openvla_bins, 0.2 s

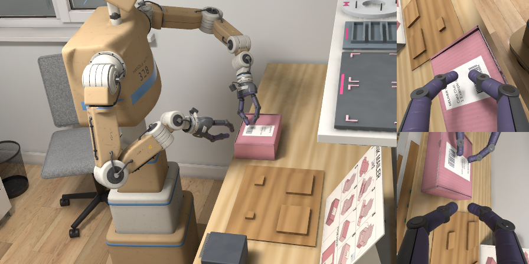R 107 2 1862, 82 16 55, 51 -64 -58, 14, tips 0 -16 146, 0 15 147. L 199 -44 1983, 11 98 -17, -68 20 70, 15, tips 0 16 147, 0 -15 147. Base. Camera 1140, -11 -84 -53

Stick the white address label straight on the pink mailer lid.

128 128 128 128 128 128 29 128 128 128 128 128 128 127 115 125 128 128 128 29 128 127 127 128 128 128 128 128 128
